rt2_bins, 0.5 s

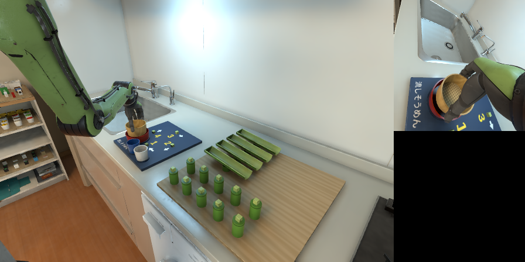R 585 -112 96, 0 -4 -100, 99 17 0, 92, tips 16 -11 124, 21 97 126, 4 96 125, -12 93 122. Base. Camera -266 -493 532, 87 9 -48, 9 -100 -3

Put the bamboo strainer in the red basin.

0 128 129 108 128 128 126 50 127 127 128 128 128 128 128 128 128 128 128 128 128 128 128
